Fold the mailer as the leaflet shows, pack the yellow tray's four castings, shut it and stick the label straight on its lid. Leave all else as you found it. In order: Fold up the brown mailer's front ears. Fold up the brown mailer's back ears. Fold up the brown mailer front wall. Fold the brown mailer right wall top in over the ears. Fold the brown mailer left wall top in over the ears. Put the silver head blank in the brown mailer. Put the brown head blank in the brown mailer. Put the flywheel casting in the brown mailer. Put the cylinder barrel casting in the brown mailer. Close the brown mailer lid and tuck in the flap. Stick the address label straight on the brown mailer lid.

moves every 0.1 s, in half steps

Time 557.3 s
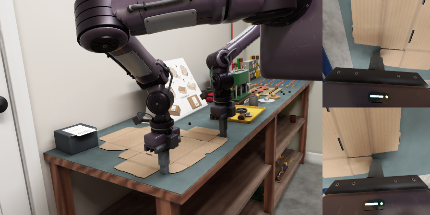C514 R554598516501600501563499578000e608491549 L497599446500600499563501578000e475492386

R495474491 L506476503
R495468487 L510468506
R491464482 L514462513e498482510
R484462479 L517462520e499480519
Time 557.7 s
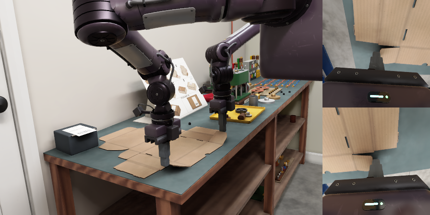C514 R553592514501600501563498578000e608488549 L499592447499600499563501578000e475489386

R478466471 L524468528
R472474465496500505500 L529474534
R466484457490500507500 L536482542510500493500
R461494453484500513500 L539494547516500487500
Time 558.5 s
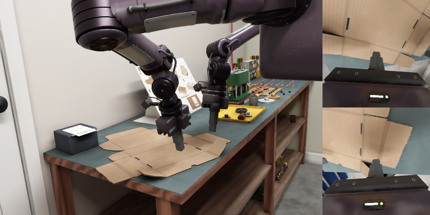C514 R540587498482596478561528574000e610490549 L512587463518596522560471575000e475491384

R473526467474500520500 L527526533526500480500
R476534472478500518500 L523534531523500483500
R482534478484500513500 L519532524517500489500
R488528481490500507500 L516528517510500493500e503518510
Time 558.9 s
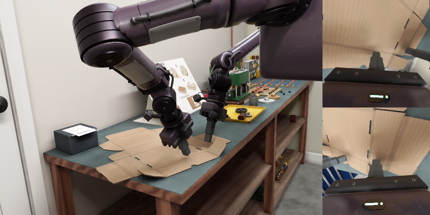C514 R535595493472589464556546569000e614497549 L516595469529589535556455569000e477498380

R493518488 L511518508
R501504497501500502500 L502504499
R513476511507500496500 L490476485496500505500
R526450527513500491500 L480450470488500511500
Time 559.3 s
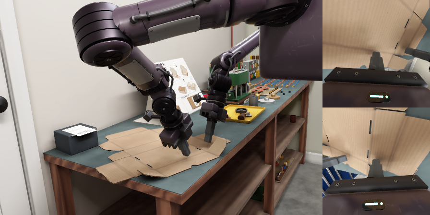C514 R536592494473590467557543570000e614497549 L515593468527590534557457570000e477498380

R538448543519500485500 L467448454480500517500
R546458557525500478500e497452506 L454458443474500520500
R536470569528500476500 L441472448471500522500
R525482577528500476500 L430484458471500522500e493468526
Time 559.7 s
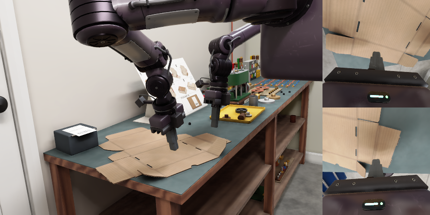C514 R545584507487598484562520576000e614488550 L504584457513598516562480576000e475490379

R514498583520500483500 L422498469479500516500e496472518
R507508587512500489500 L417508476487500509500
R507512587510500493500 L415512477490500507500
R506512585509500495500 L416512474490500507500
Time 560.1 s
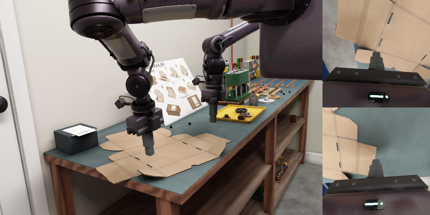C514 R546586527495600494563508577000e613485550 L485586451505600505563492577000e475486381

R506512585510500493500 L416510474493500508500
R505516583510500493500 L422514476493500508500
R505534565507500496500 L438536481494500505500
R505550545504500498500 L459552486496500505500e499516523
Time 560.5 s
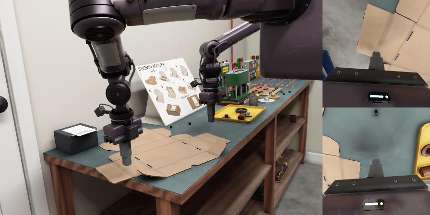C514 R547593543500600499563501578000e613486550 L469593447501600500563499578000e475487381

R503536523e480510497 L480536492
R503510505502500499500e483500498
hold
hold
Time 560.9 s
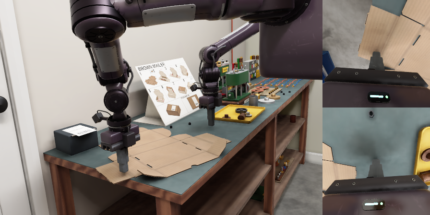C514 R547596545500600500563500578000e611487550 L468596446500600500563500578000e475488383

L501498497
hold
R500500500
hold
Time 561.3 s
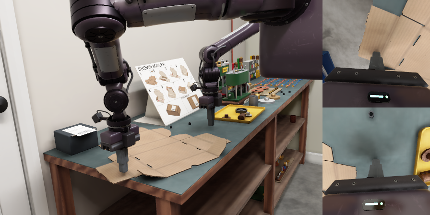C514 R547596545500600500563500578000e611487549 L467596446500600500563500578000e475488383

hold
hold
R495498460500506500500
R489500422500512500500
R486500408500514500500
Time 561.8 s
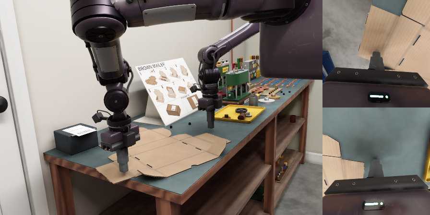C514 R545596534500600500568500574000e608489549 L468596446500600500563500578000e475488383

R486500408500514500500
R485498411500514500500e456510489
R486500410500514500500e452512487 L503498501500502500500
R485498411500514500500e450516483 L515498508500516500500
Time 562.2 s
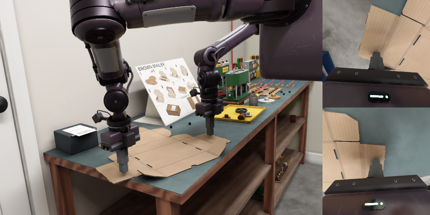C514 R542596514500600500575500566000e600492547 L468596447500600500565500576000e475488383

R487500414500512500500e460540480 L529498516500528500500
R489500427500510500500e488586477 L531500515500528500500
R493502443498508501500e513622468 L524500512500522500500
R497504463498506501500e520604469 L521498509500520500500
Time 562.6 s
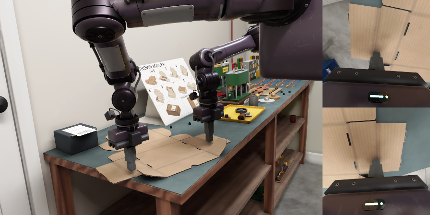C514 R539596499500600499580500560000e596509541 L473596450500600500578500562000e475488386

R501502484e508552480 L518498509500516500500
hold
hold
hold
R502498499
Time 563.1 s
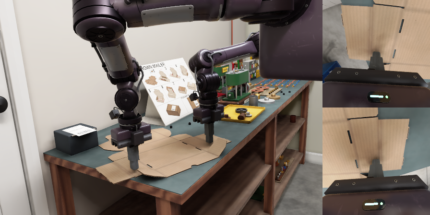C514 R538596498500600499580500560000e598515539 L475596451500600500581500558000e475487387

hold
L501498497
hold
R502500499
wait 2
R505508504501488502500e496492502 L503510501
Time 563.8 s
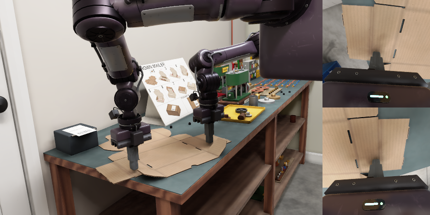C514 R538596498500600499580500560000e598515539 L475596450500600500581500558000e475487387

R506516508503478501500e497484506 L504520503
R505512506502484499500e495490503 L504514503499502503500
R505506504500494500500e496492502 L505504502
R505506518500492500500e503482510 L514504506500494500500
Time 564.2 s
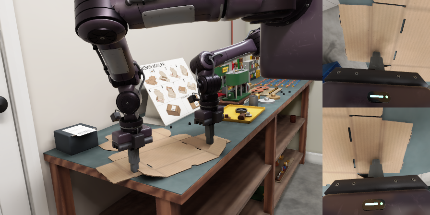C514 R539598499499600500573500568000e597512540 L475598451499600500582501558000e475489389

R504504538500488500500e507474514 L527504513499488498500
R505506547500486500500e514480513 L533504516499486498500
R505506547500486500500e516488509 L534504518500486500500
R505504545500486500500e515490508 L534504518500486500500
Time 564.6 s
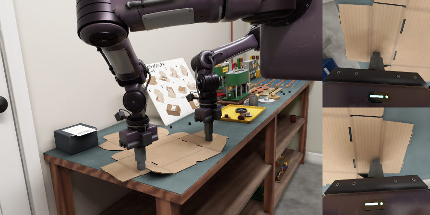C514 R539598508500600500565500576000e600507543 L481598454499600500576501566000e475490392

R504504546500488500500 L534504518500486500500
R502504546500488500500 L533504516500486500500
R504504546500486500500 L535504515502486499500
R505504545500486500500 L535504515502486499500
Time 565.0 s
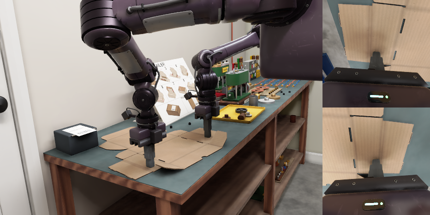C514 R540598518500600500557500582000e604505545 L487598458499600500568500573000e476492395

R504504543500488500500 L531504515499488498500
R503504528500492500500 L521504509499492498500
R503502510 L509502500
R503492496 L502490495
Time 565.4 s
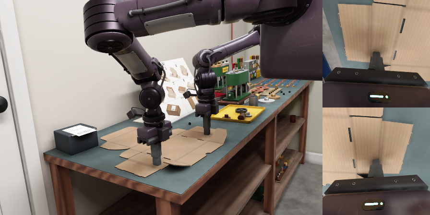C514 R540598524500600500551501586000e606504546 L492598460500600500563500577000e476493397

R506480495502504499500 L497480486
R531480499501516502500 L487480459
R562490501500526500500 L487492428e496484441
R576498478500520500500 L520498426
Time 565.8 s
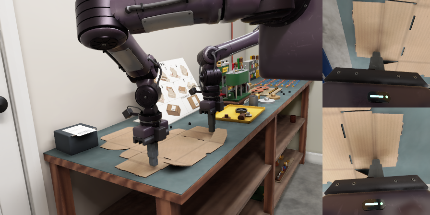C514 R547595524500600500561500579000e613503547 L489596452500600500563500577000e475490388

R572500456 L551498442
R543500466 L540500468
R512500489 L513500491
hold
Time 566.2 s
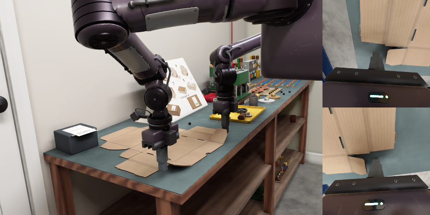C514 R557595518499600500563500577000e620503548 L496595444500600500563500577000e475491382

hold
hold
hold
R504498498
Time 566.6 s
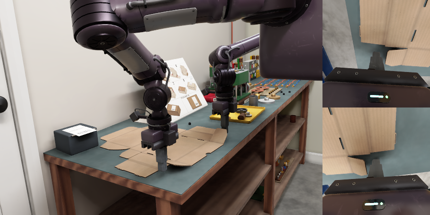C514 R556595518500600500563500577000e620503548 L496595444500600500563500577000e475491382

R503498496 L503498496
hold
hold
hold
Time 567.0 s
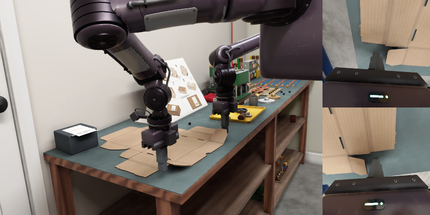C514 R556595518500600500563500577000e620503548 L496595444500600500563500577000e475491382

R495492491 L508504511
R488486486e472494499 L515508519501500502500
R487488484e471488502 L514506518
R490494485e475492500 L512500514
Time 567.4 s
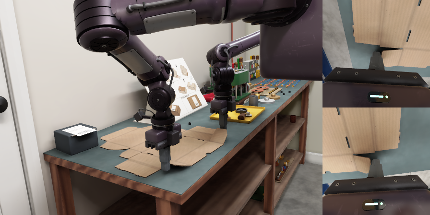C514 R554593515500600500563500578000e616502548 L499597447500600500563500577000e475492386

R494492489e481494499 L509488509
R495486491500500500500e482488500 L511478508
R494484489e480482501 L512476510500500500500
R493486488e479486500 L513474511
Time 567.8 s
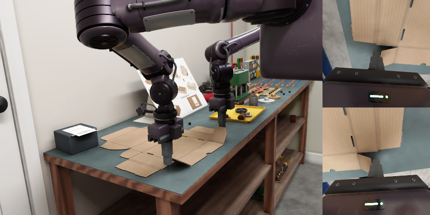C514 R553591513500600500563500578000e613499548 L501592449499600500563501578000e475491388

R491486487e479488500 L513474516
R489484483e479490500 L516476518502500499500
R479482473494500505500e483494498 L527478529506500495500
R470484459487500509500 L534482539512500489500
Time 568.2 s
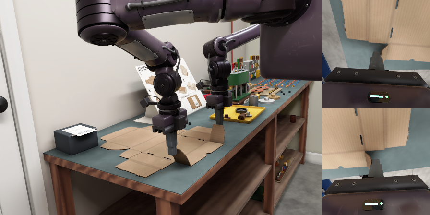C514 R549587508497600497563504577000e610496548 L505587455502600503563496578000e475489391

R468490456479500516500 L536488542519500485500
R470496457474500520500 L534496539526500480500
R471504461474500523500 L532506535528500476500e503518458
R471514461472500524500 L532514535529500478500e505522466
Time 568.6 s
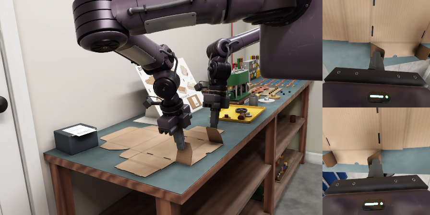C514 R541587499483596478561528574000e615499548 L512587464518596522561472574000e475492385

R473526467473500521500 L528524532526500480500
R478532471478500518500 L524532528522500482500
R482532475487500514500 L519534524517500489500
R487530480490500507500 L516530517511500494500
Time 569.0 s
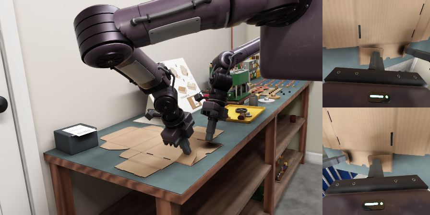C514 R537594493472589465556545569000e620505547 L517595470528589535557455569000e477499381

R493518488 L511518508505500497500
R501504497500500500500 L503504501
R513478511507502496500 L493476486495500503500
R524452528513502491500 L478452471487500509500
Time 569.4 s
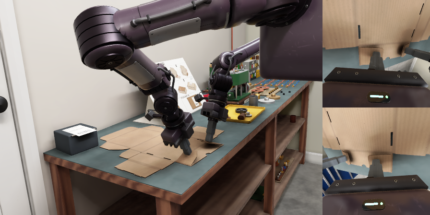C514 R538592495473590467557543570000e620505547 L516592469527590534557457570000e477499381

R537446544519500485500 L464448453480500517500e492452497
R546458557526500480500 L454458443474500523500e492450506
R538472568528500476500 L441472448471500522500
R527484576528500476500e466472504 L430484458473500521500
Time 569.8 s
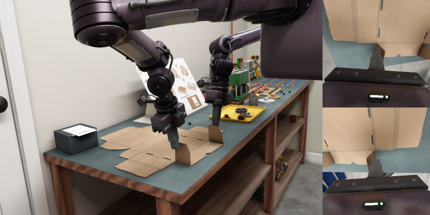C514 R546584508487598485562520576000e620497549 L505584458512598516562480576000e475490381

R514496583520500483500e480476504 L421498467479500516500
R507506587512500489500e495484503 L418508473485500510500
R505510588510500493500 L417510476490500507500
R507512587510500493500 L417510476493500508500
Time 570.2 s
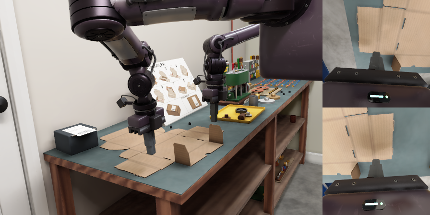C514 R547586528495600494563507577000e618494550 L486586453505600506563492577000e475487382

R506512585510500493500 L416510474491500509500
R504516581508500494500 L420516477492500506500
R505534565507500496500 L436536482494500505500e499506519
R505550545505500497500 L458552484496500505500e500516521
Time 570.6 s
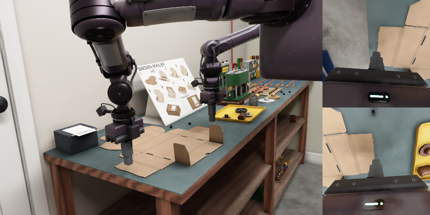C514 R548592544500600499563501577000e617494549 L470593448500600500563500577000e475487382

R505536522 L480534492e500516513
R503510505 Le499504512
hold
hold
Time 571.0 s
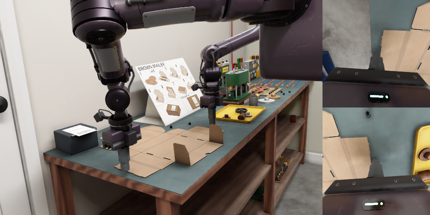C514 R549595546500600500563500577000e616496549 L469595448500600500563500577000e475489384

R498510496 L501512497
R497522495 L501524497
R500520496 L501520497
R501510497 L502508499
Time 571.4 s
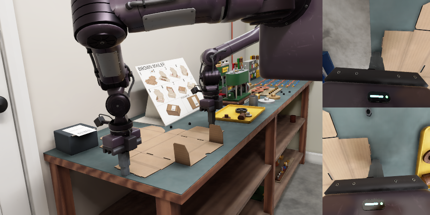C514 R548599545500600500563500577000e615497549 L468599447500600500563500577000e475490384

R496502493 L507502505
R493502486 L512502510
R493502486 L512502510
R495500491 L507500505
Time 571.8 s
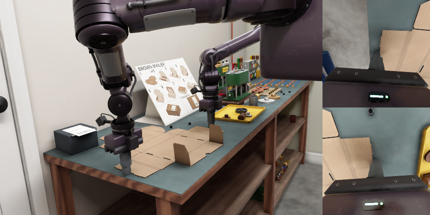C514 R547599544501600501564499577000e614498549 L469599448499600499563501577000e475491386

R495492491498498501500 L507492505
R495484491 L508484507
R492468489e496486502 L510468511
R488456481e492480502 L515456515504500498500
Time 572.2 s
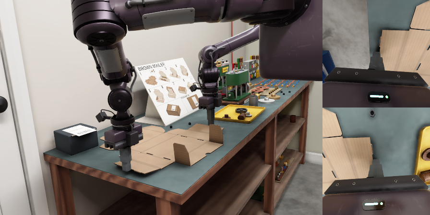C514 R547594544501600501563498577000e614496549 L470595449499600499563502578000e475489385

R478446471e485480501 L525446525
R475450466e479486500 L527450531
R491492487e493500499 L511492512
R512538514e506514499 L489538483
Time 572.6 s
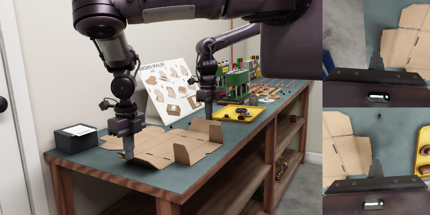C514 R545589542501600501563499577000e612493549 L471589451499600499563501578000e475486386

R521552523 L482552475
R514536518 L484536483
R498490513 L488490499
R478452505 L488452520
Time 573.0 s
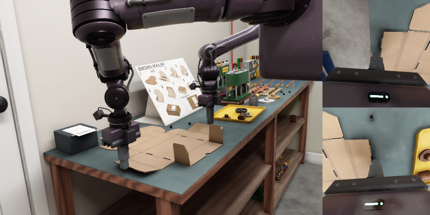C514 R546592546500600500563500578000e614495549 L467592450500600500563500577000e475489384

R447458503 L484458551
R421486505 L481486576e501500583
R409500507 L476500587e507504598
R412504505 L475504586e514510595
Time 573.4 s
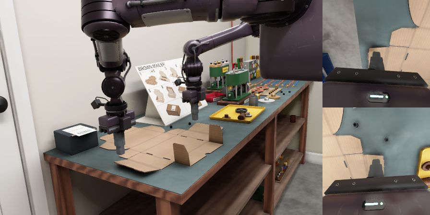C514 R528589547501600500563500578000e600495546 L462589467500600500563500577000e476487398

R431522502 L484522565e518520581
R454538499 L491540543
R478528498 L497530520
L500508504
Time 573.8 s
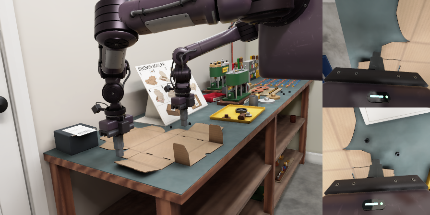C514 R519595548501600500563500578000e587498541 L460596475500600500563500577000e479492411

R504498498501500502500
R504498498
hold
hold
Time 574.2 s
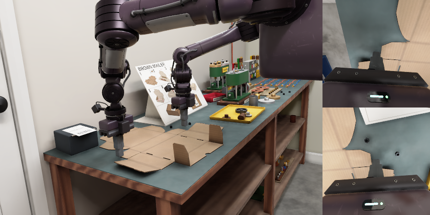C514 R519595548500600500563500578000e588498541 L460595475500600500563500577000e479492411

R502500499
R502500499 L499500498
hold
hold
hold
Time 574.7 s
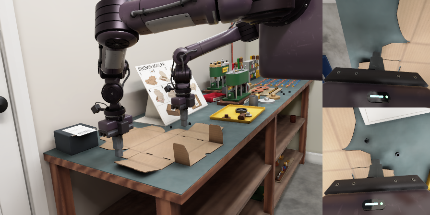C514 R519596548500600500563500578000e587498541 L460596475500600500563500577000e479492411

R499510498 L504510498
R499520498 L504520500
R501518497 L503518501
R501510497 L502510499
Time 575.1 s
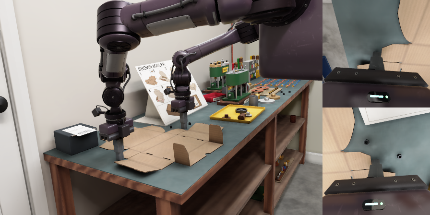C514 R519599548500600500563500578000e586500540 L460599476500600500563500578000e480494412

R498502492 L508502503
R493502488 L511502508
R493502488 L511502508
R495500491 L506500503
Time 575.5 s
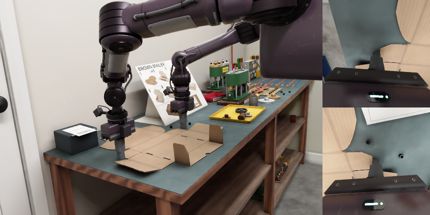C514 R518599547500600501563499577000e585500539 L461599476500600500563500578000e480494414

R496494493 L505492502
R496484493 L505484502
R495474491 L507474505
R495466487 L511466508
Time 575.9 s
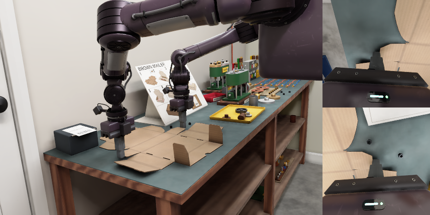C514 R518596547501600501563499578000e586499540 L461596477500600500563501578000e480493413

R490458481 L515460515
R483458477 L519458519502500499500
R489478483
R499502494 L505502504
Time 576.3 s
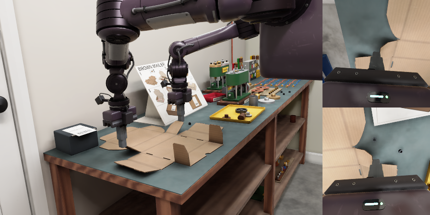C514 R516589544501600501563499577000e585496540 L463589479499600500563501578000e479489413

R506518503e499504498 L496520493
R510528511e499508498 L493530486e502512504
R511532512e498514496 L492534484
R512532510 L493530486
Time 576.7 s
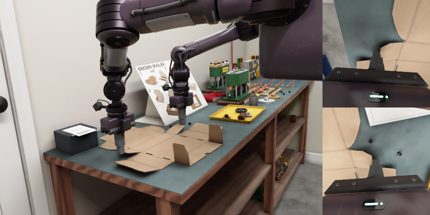C514 R517595547500600500563500578000e586497540 L461595477500600500563500578000e479492412

R512518505 L496518488
R505504502
hold
hold
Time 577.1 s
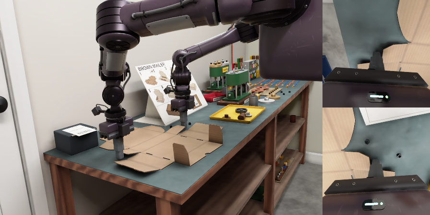C514 R519598548500600500563500578000e586499540 L460597475500600500563500578000e479493412

R496500493 L505502504
R490502489 L510504511
R492494489 L510494511
R494480489 L508480507
